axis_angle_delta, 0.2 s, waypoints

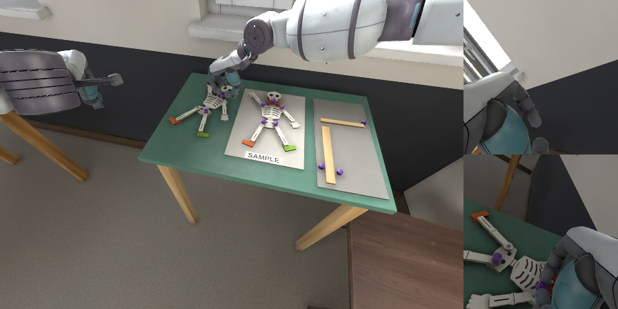R 835 41 35, -1 0 -100, 50 86 -1, 1, tips 24 43 133, 27 74 135, 9 55 81. L 688 382 148, 36 22 -91, -79 -45 -42, 8, tips 25 -38 133, 26 -79 136, 9 -54 93. Base. Camera 252 2 475, 59 1 -81, 2 -100 0

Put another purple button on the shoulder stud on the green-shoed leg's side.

right position: 0.2 0.2 -0.5; rotation: 0.37 -0.91 -0.20 0.6; gripper: 0.1; thumb: 0.1 0.3 -0.1; index: 0.1 -0.3 -0.1; middle: 0.0 -0.1 0.1
left position: 0.0 -0.2 0.0; rotation: -0.57 0.80 0.17 0.5; gripper: 0.8; thumb: 0.0 0.0 0.0; middle: 0.0 0.0 0.0
base: 0.1 0.0 0.0
